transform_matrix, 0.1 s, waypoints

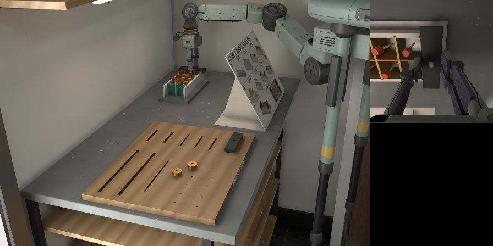R 828 88 90, -1 -1 -100, 41 -91 1, 34. Base. Camera -525 1455 690, 65 -63 -42, -70 -71 -3
matrix: 0.910 0.415 -0.005 0.828 0.415 -0.910 -0.010 0.088 -0.009 0.007 -1.000 0.090; gripper: 0.034
base: 0.000 0.000 0.000

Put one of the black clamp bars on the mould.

matrix: 0.915 0.404 -0.003 0.828 0.404 -0.915 -0.004 0.088 -0.005 0.002 -1.000 0.086; gripper: 0.001
